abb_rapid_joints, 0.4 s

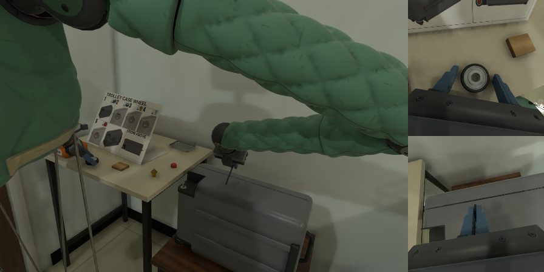R joints 29 71 -68 124 11 -58 -97, 611 -406 124, 64 -10 -77, -15 -99 0, 4. L joints -12 11 2 114 35 -71 142, 591 246 19, 47 -39 -79, -64 -77 0, 72. Torso joints 856. Base. Camera -261 -534 559, 90 27 -35, 31 -95 7
T_ROB_R: MoveAbsJ [29.4,71.5,-68.2,123.5,11.1,-58.2,-97.0], vmax, fine, tool0;
T_ROB_R: g_MoveTo 4.4;
T_ROB_L: MoveAbsJ [-12.4,11.4,1.6,114.2,34.6,-71.0,141.8], vmax, fine, tool0;
T_ROB_L: g_MoveTo 71.9;
Set_torso [855.9];
Set_base [0.0,0.0,0.0];

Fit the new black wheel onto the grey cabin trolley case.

T_ROB_R: g_MoveTo 0.4;
T_ROB_L: MoveAbsJ [-12.3,11.4,1.6,114.1,34.5,-70.9,141.8], vmax, fine, tool0;
T_ROB_L: g_MoveTo 31.9;
